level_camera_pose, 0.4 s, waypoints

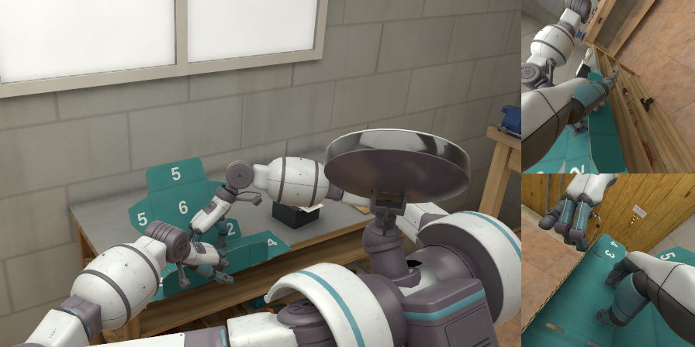R -108 941 1349, -1 100 0, -83 0 -56, 60, tips 21 18 153, 30 98 154, 6 98 154. L -126 919 1191, -22 91 34, -78 4 -62, 0, tips 83 -118 98, 33 -101 130, 6 -105 137. Base. Camera 1784, 2 45 89, 100 -5 0
R473735587499600500417500444060t500500500i500500500m500500500 L468730548478591534422504438000t500500500i500500500m500500500 B500500500

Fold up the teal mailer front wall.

R473738587498600499417497445057t503503501i500500499 L463731555478591534423505436000
